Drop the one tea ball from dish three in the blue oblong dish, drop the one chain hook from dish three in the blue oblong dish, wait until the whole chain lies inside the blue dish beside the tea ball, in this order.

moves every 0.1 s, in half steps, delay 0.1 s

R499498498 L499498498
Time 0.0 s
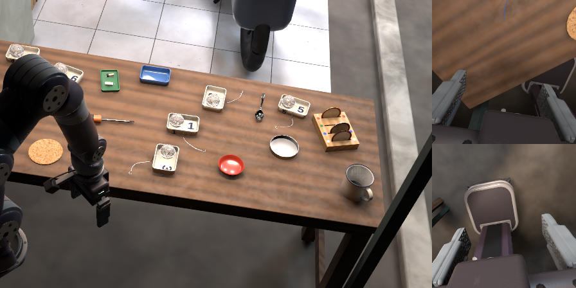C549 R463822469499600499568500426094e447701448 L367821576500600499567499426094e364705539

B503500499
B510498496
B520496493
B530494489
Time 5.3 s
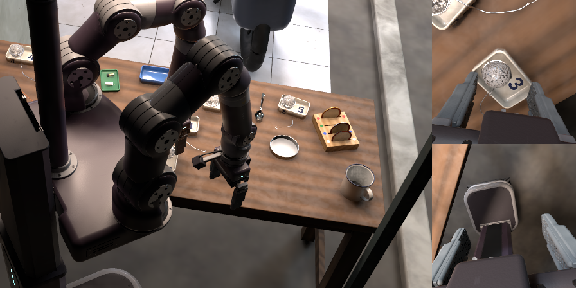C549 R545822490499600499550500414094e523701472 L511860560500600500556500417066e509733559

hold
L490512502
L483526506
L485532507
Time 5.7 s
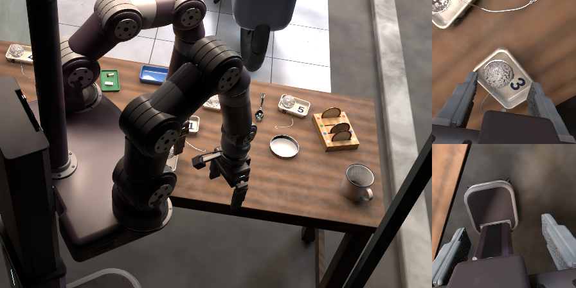C549 R545822490499600499550500414094e523701472 L510862560500600500556500417066e509734559

L491534504
L496532500
L497524499
L499512498
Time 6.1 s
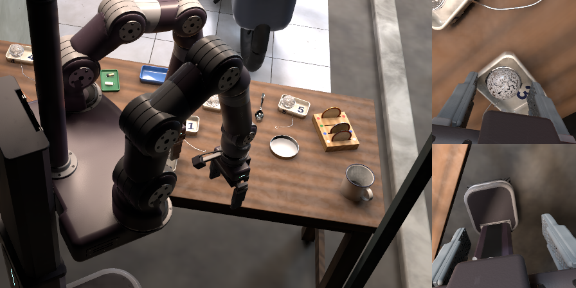C549 R545822490499600499550500414094e523701472 L509870561500600500556500417066e511742562

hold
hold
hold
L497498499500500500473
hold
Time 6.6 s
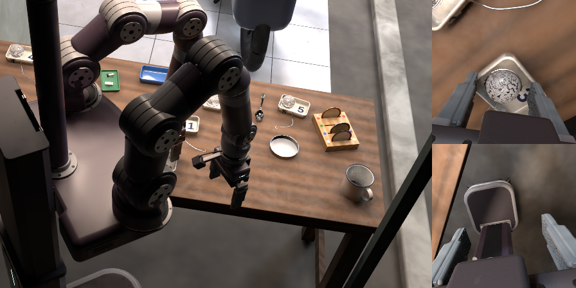C549 R545822490499600499550500414094e523701472 L509871561500600500556500417066e511743562

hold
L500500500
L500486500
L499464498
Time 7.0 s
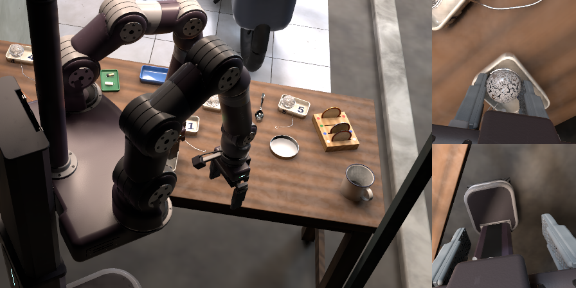C549 R545822490499600499550500414094e523701472 L509870561500600500556500417043e511742562

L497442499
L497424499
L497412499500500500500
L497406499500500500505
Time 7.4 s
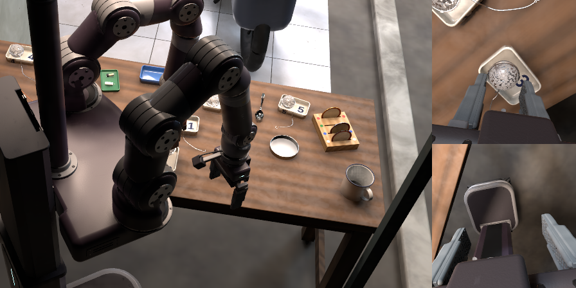C549 R545822490499600499550500414094e524701472 L509854561501600500556500417039e506727559

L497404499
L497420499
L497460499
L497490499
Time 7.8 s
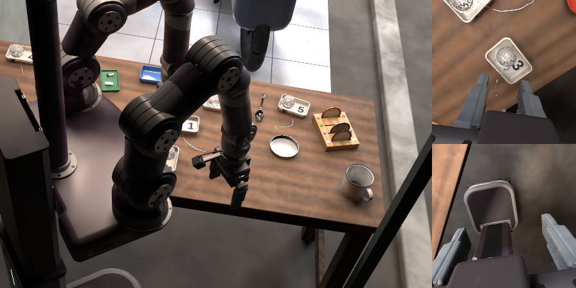C549 R545822490499600499550500414094e524701472 L509839561501600501556500417039e498713556

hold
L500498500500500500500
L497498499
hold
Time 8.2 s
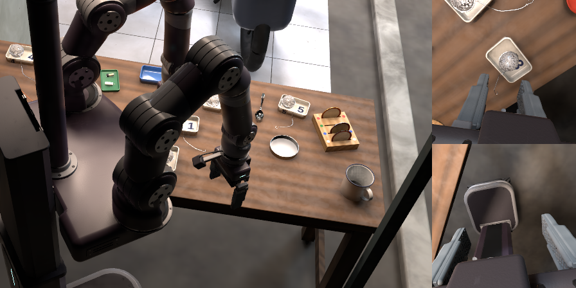C549 R545822490499600499550500414094e524701472 L509839561501600500556500417039e498712556

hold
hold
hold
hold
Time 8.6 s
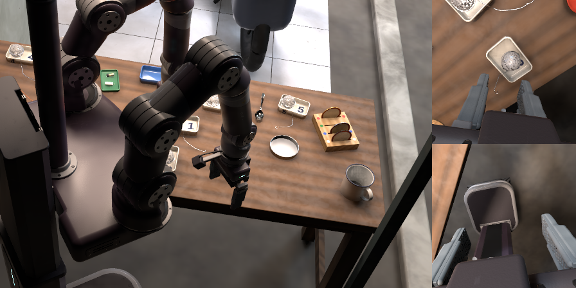C549 R545822490499600499550500414094e524701472 L508839561501600500556500417039e498712556

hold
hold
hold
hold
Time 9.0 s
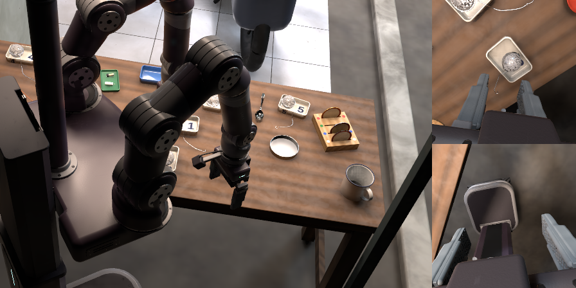C549 R545822490499600499550500414094e524701472 L508839561501600500556500417039e498712556

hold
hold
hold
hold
